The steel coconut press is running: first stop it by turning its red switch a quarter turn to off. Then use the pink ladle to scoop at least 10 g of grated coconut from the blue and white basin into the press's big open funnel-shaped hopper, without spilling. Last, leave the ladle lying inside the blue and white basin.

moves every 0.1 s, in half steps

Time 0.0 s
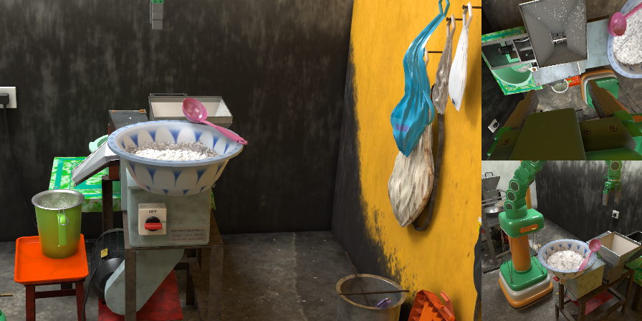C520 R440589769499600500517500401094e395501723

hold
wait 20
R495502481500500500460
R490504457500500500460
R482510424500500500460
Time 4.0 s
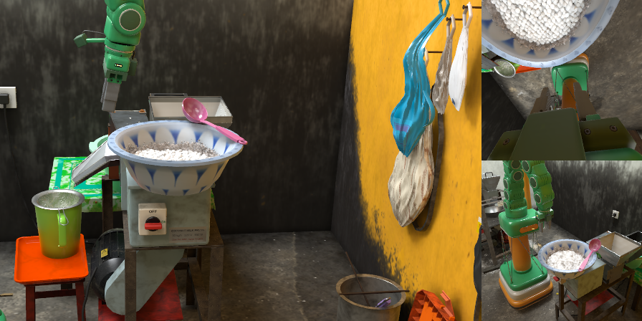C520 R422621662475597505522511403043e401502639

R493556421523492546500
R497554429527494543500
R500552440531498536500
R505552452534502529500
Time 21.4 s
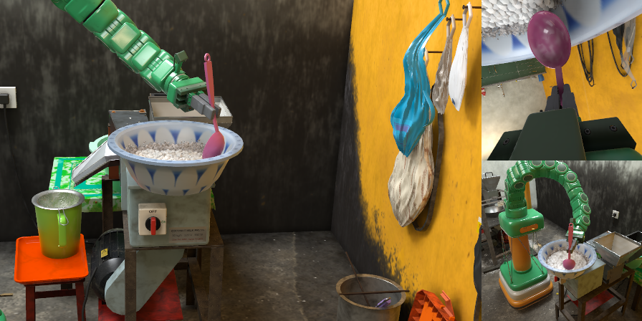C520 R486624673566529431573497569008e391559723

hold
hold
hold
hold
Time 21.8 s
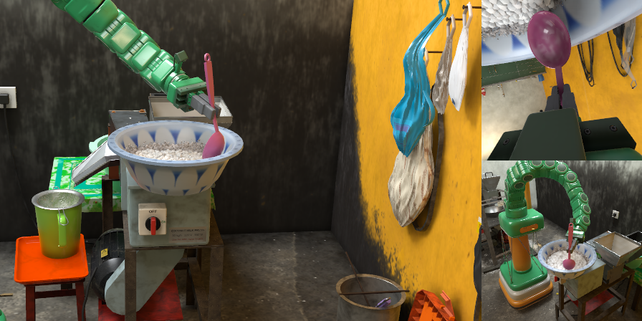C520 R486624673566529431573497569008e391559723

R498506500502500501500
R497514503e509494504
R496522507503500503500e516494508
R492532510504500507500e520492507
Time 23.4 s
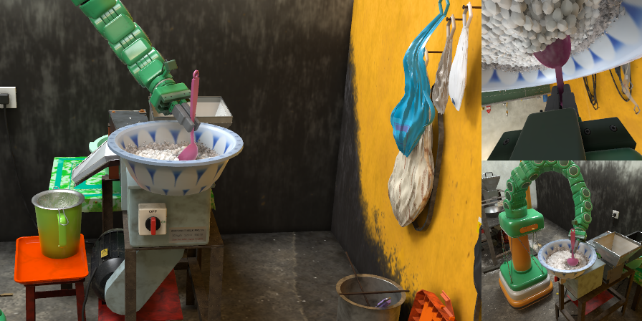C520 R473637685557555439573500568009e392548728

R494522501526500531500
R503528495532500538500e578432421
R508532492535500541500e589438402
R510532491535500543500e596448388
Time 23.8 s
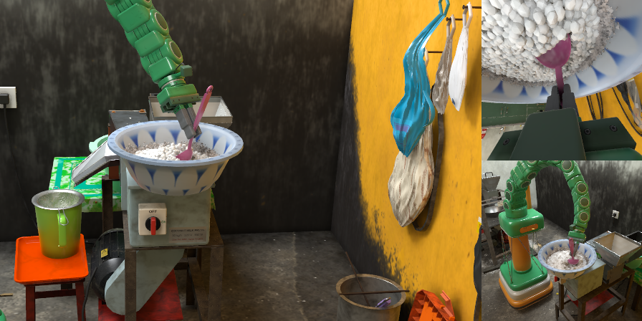C520 R473643684539580453573505569009e406535714

R510530491535500543500e596462380
R512528491535500541500e592478379
R510526491534500539500e584494381
R508520492534500539500e574506389
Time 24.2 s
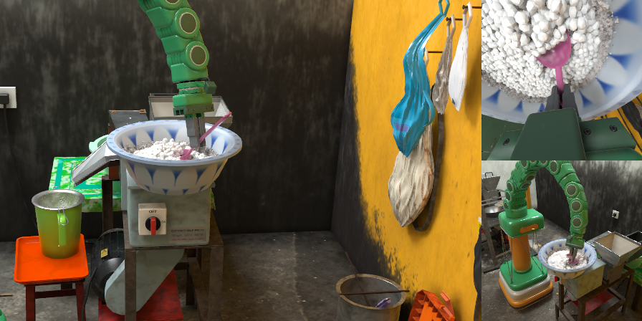C520 R476649682511596476570510570009e426530689

R508506492532500538500e563510396
R508492492531500534500
R510480491528500530500
R510474489526500529500
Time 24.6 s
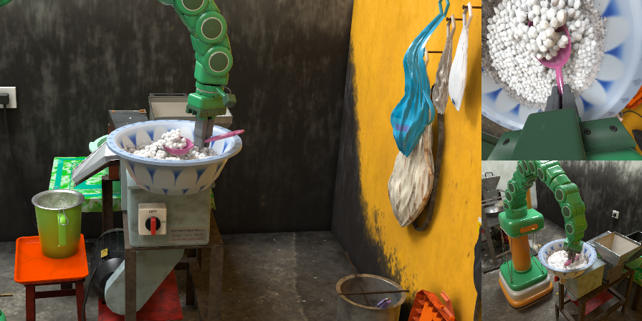C520 R478647680486599498568511573008e438533669

R510474489524500529500
R512472491521500526500
R509478494515500519500
R505488497510498514500
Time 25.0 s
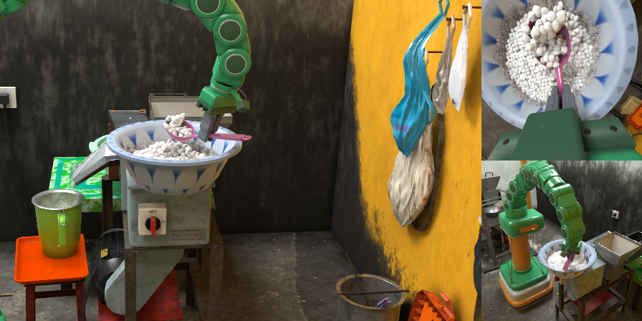C520 R480642679470595512566512574008e444538662

R502494500
hold
hold
hold
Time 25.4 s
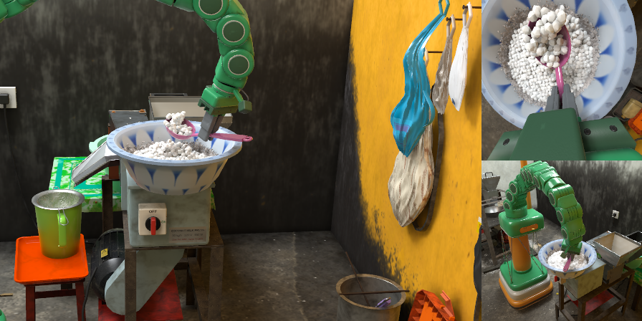C520 R480641679468594512565513575009e445540662

hold
hold
R504492493494500493500
R508484484486500483500
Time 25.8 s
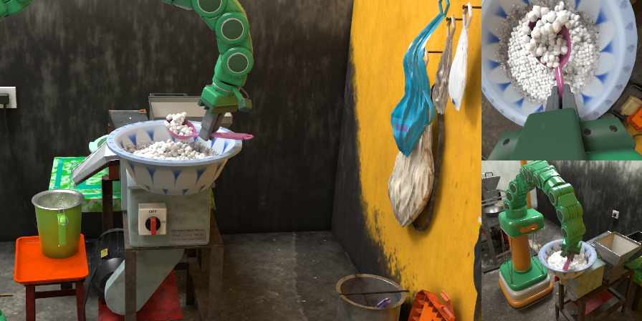C520 R481641678472595509566512574009e445539662

R509474477479500472500
R510468473471500464500
R511462469465500457500
R508458467459500450500e428434542
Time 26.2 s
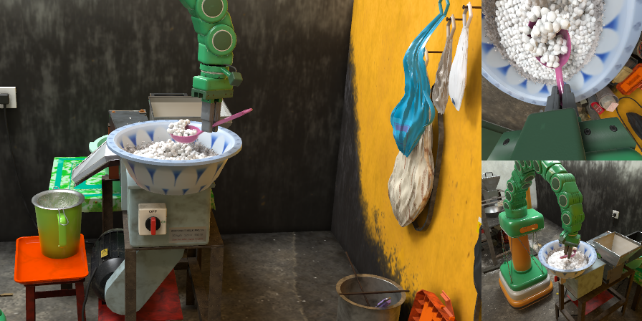C520 R483634671500599486569510572009e434524666

R505456470459500448500e423448554
R501460479459498450500e427466573
R499464480462498454500e431486591
R494476483465500459500e436508600
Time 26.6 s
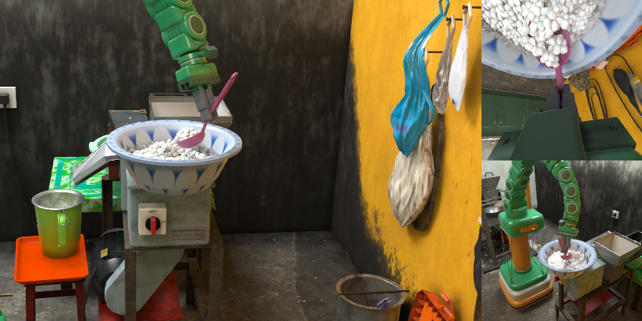C520 R483626666536584459571505571009e418516681

R490480486468500460500e437528604
R491482490468500460500e438546608
R487490491470500462500e440566607
R488494493470502462500e442582601
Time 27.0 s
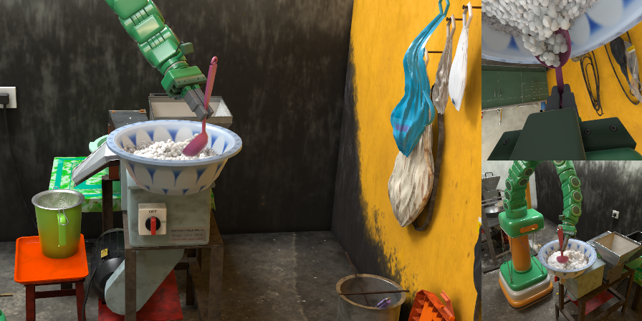C520 R481623663557558442571500571008e404526704

R482502494470502462500e450598592
R480512501470500462500e452616590
R477524508476500471500
R478530510486502485500
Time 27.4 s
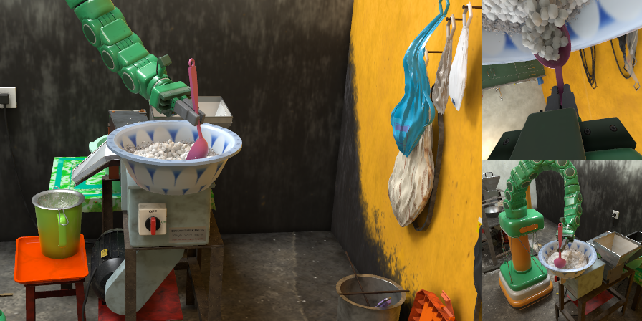C520 R476626664569531434570497571008e393549722

R481532513497502497500
R482532512503500505500
R481526513506500509500
R479522515509500510500
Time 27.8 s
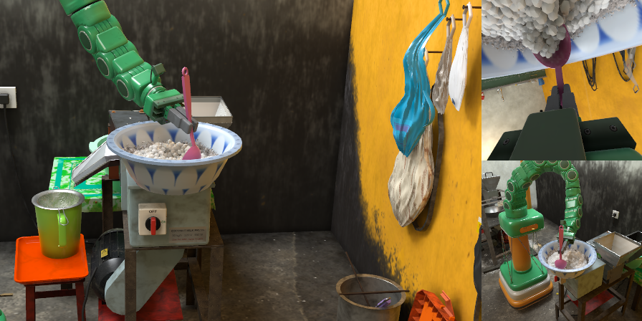C520 R472632667568534435570497571009e391554726

R480520517509500512500
R479518515512502514500
R478514518512502514500
R476512518509500512500
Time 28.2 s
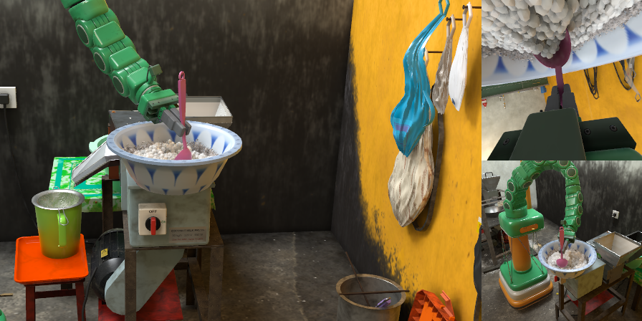C520 R468635670565543437571498571009e390550726

R474510519509500512500
R474508521509500512500
R478510520510500516500
R485512516515500521500
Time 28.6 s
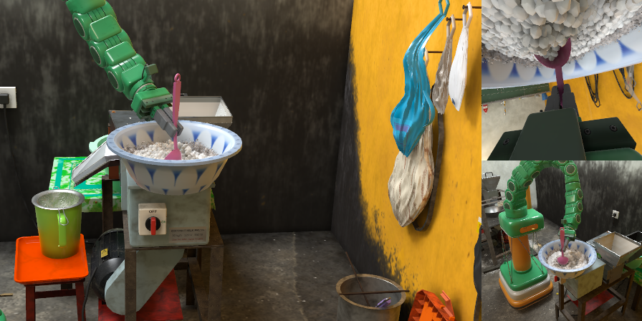C520 R463637674561552440570500571009e388545726

R492518508521500528500
R500524500527500537500
R505528497533500541500e590426379
R509530496535500541500e590442369
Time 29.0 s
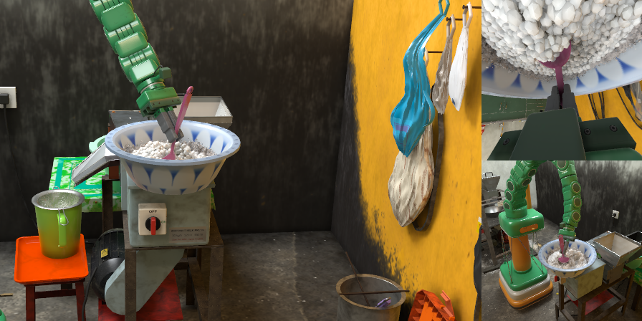C520 R463643674544576452570504571009e402531709

R511528493532500540500e588460361
R508526492532500538500e581478361
R511524493531500536500e572494365
R509520494529500536500e562506374
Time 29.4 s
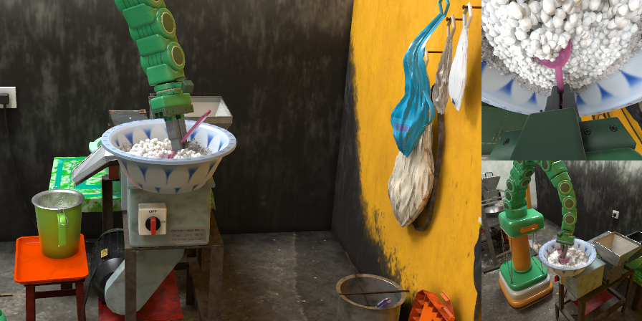C520 R465648672519594471569508572009e419526681

R506518492527500537500e553518386
R508508492527500535500e544522403
R508496492527500535500e534522420
R508484492526500533500
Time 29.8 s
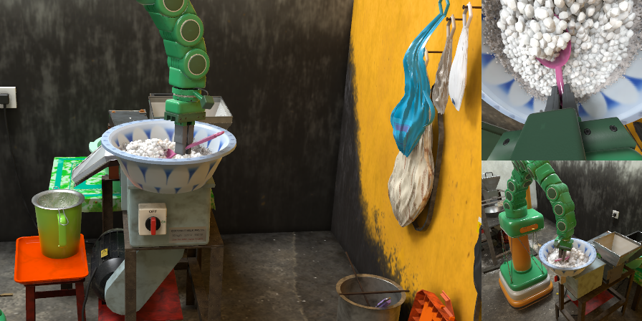C520 R467649671493599491566511574009e429530659

R510474491524500531500
R510472489522500530500
R510472489521500528500
R510478491516498523500
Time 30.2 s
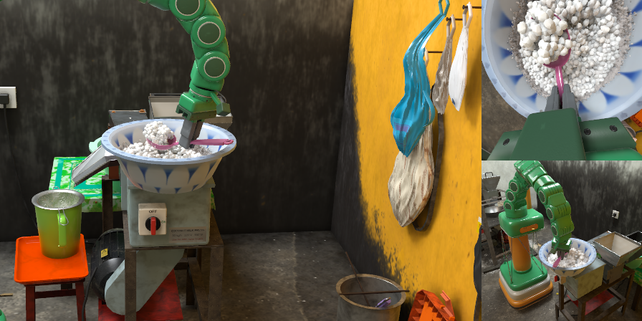C520 R469643669472596508564512576009e434536652

R509484496510498516500
R504492499506500509500
hold
hold
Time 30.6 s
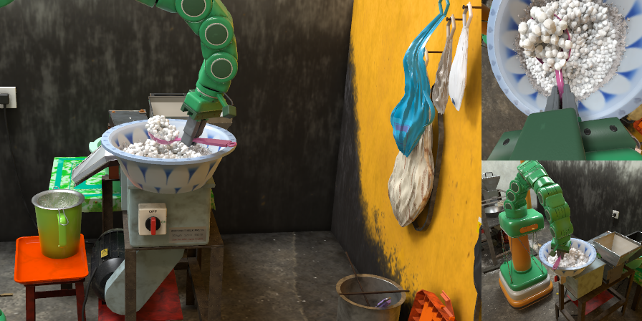C520 R470642669467594512563512577009e437539652

hold
hold
hold
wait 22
R498492507500508500500
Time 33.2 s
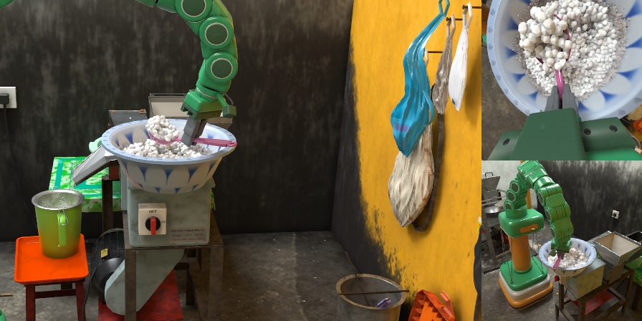C520 R470642669467594512563512577009e437539653

R494486516500518500500
R487480530500532500500
R481476542498544500500
R480474552500552500500
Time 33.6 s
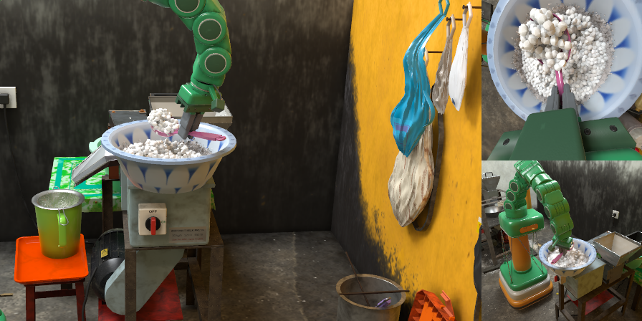C520 R467638675471594518579513560009e433535650

R478476561500556500500
R471484567500556502500
R472484573502558500500
R471488577502558500500
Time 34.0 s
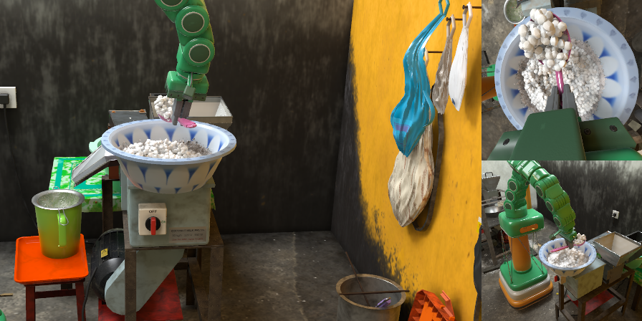C520 R461634689481594527597513521009e426529646

R468490582502556501500
R469492586502556501500
R471494591500556500500
R470496596500556500500
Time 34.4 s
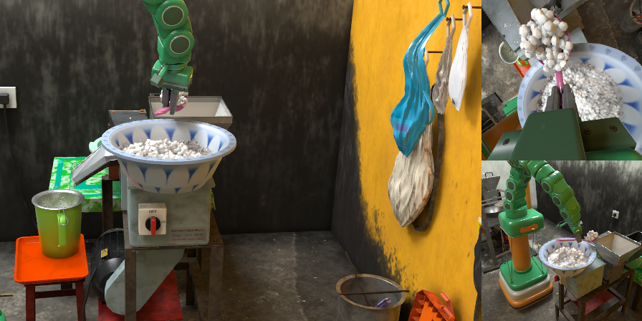C520 R455633708494595532597513479009e420522655

R470496598502558500500
R471498602502558500500
R475500609500556500500
R478502614500556500500
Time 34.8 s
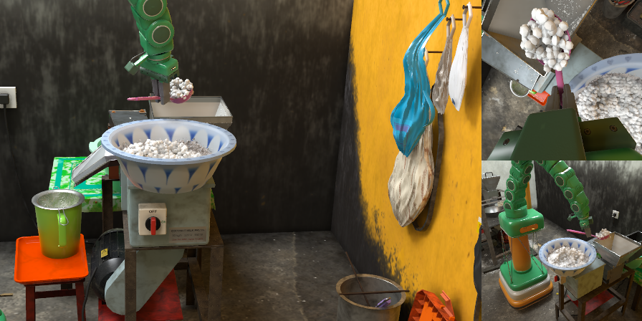C520 R448633730508595531579513440009e412516679

R483502615502556500500
R488504612499554496500e440504644
R490504603492546494500e436512643
R496502575477530489500e431516640
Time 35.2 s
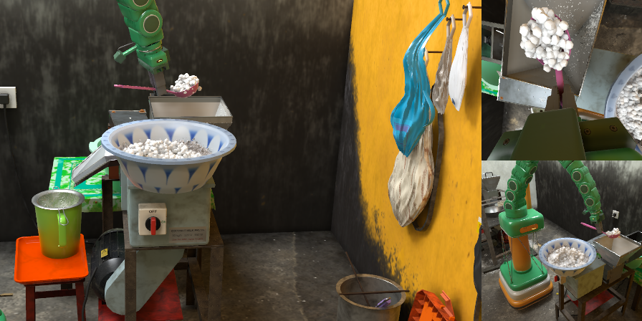C520 R445634754520595522550509414009e399516711

R502500543463514484500e430522628
R506494517450498479500e435530615
R509490496437488476500e438542610
R514482488430484476500
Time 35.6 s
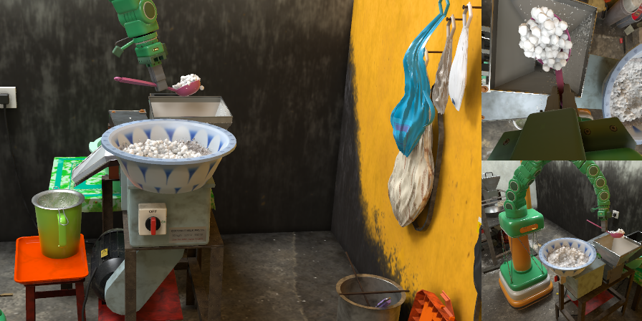C520 R446633758534593486547470417009e385522736

R514480490430480476500
R510484491433480477500
R511482493439482480500
R513482493444482481500e474570547
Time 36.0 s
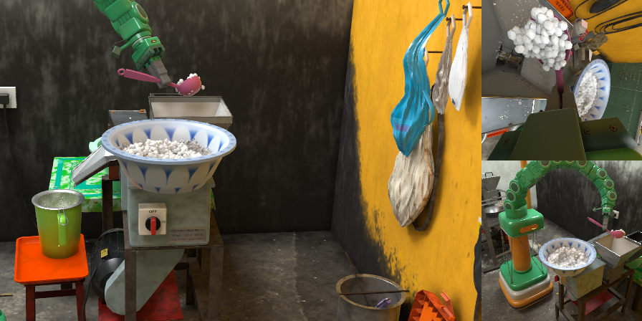C520 R449628757553570452548429449009e375538752

R511484493446482482500
R509482496449482484500
R510482500449482484500
R510484500449482484500
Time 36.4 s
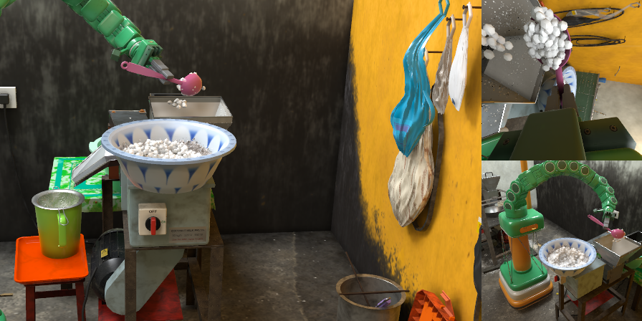C520 R451625756568541439542410487009e370553759

R510484500451482483500
R510486500451480483500
R509486502449478486500
R509484502451480485500
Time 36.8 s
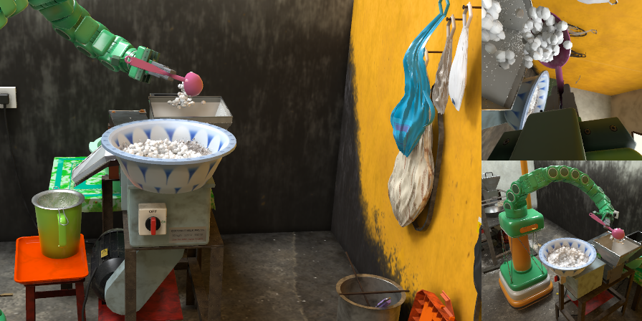C520 R453621756581509442530408527008e365568760

R507484504453480483500e482556500
R506488509453478483500e481550505
R507490511453476485500e483548498
R507492511454476487500e485548487
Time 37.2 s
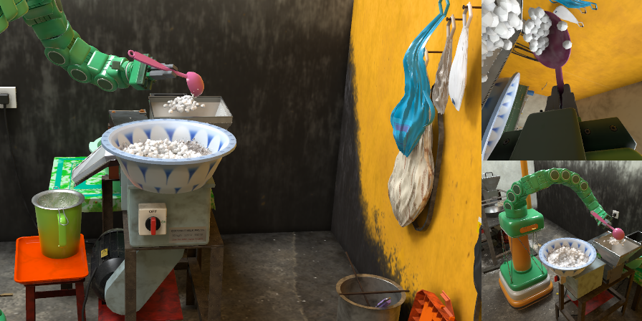C520 R455618758589480458511422561008e362579760

R506492509454478487500e489542490
R504494509460480487500e494532491
R502496508471484491500
R501496504486492495500
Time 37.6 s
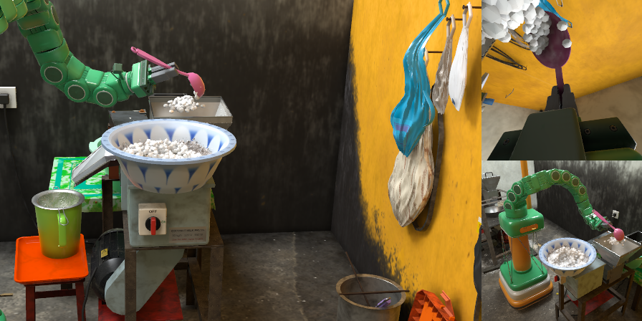C520 R456617760591462481493443582008e360586757

R500496500498500500500
R501496496518508508500
R500494490539516517500
R497494488559524529500
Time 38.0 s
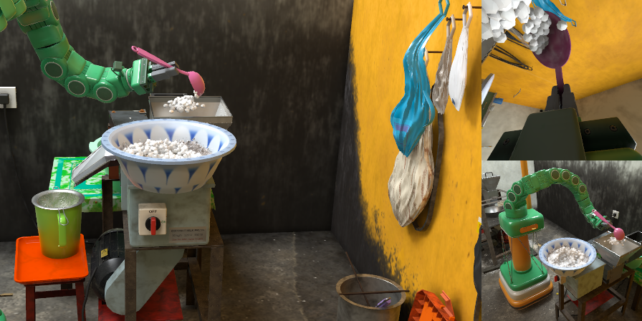C520 R456616759591470472501433574008e359581759

R493498487571530538500
R491504490576532543500
R490508492579534545500
R489514497577534547500
